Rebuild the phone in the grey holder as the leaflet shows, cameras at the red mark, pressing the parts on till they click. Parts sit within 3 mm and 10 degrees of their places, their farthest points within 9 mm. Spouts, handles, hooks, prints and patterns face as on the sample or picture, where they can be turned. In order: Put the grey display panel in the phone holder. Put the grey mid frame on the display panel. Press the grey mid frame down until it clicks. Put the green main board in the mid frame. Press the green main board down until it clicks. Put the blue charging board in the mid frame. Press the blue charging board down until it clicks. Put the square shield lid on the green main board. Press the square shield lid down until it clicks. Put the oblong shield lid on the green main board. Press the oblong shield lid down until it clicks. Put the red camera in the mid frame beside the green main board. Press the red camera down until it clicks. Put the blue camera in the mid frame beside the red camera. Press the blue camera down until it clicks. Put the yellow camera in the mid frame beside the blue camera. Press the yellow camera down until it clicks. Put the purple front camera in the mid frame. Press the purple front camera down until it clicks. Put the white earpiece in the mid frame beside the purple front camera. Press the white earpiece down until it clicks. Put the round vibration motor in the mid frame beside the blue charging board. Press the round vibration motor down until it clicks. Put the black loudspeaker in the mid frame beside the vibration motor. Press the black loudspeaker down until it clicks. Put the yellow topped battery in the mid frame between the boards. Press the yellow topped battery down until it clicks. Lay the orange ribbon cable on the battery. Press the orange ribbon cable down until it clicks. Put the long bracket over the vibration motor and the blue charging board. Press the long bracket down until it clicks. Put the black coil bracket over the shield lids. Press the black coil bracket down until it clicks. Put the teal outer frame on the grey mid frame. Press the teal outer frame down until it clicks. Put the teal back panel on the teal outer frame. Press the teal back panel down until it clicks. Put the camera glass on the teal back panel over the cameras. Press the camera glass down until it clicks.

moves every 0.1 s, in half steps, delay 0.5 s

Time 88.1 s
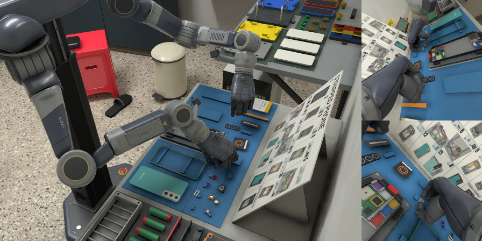C543 R524710424502600499598498479005t518532607i518562608m506543574r490540566l478539560e430669389 L538697469491599496512505599000t521456580i517452625m506457574r490460566l478461560e502669553

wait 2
Rt500499500
Rt500499499i500498499r500500499l501500499
Rt500502497i501495497m501500497r500500497l501500497
Rt500504498i501495498
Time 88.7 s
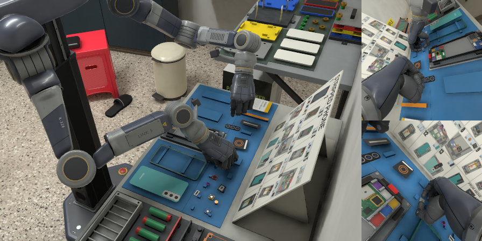C543 R524710424502600499598497479002t518535606i518560608m506543574r490540566l478539560e429669389 L538697469491599496512505599000t521456580i517452625m506457574r490460566l478461560e502669553

Rm500500497r500500497l501500497
Rt501504498m500500497r500500497l501500497
Ri501495498m500500497r500500497
Rt501505498m500500497r500500497l500500498
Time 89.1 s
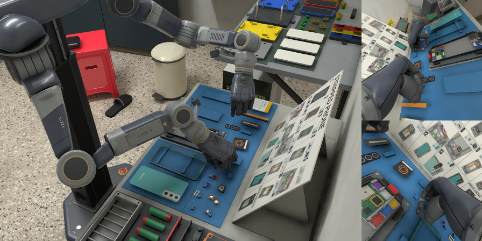C543 R524710424502600499598498479001t517535606i518558608m506543574r490540566l479539559e429669389 L538697469491599496512505599000t521456580i517452625m506457574r490460566l478461560e502669553

R498494500500502500500m500500497r500500497l500500498
R498484500
R500468502500504498500m500500497r500501497l500501498
R497452505500506498500
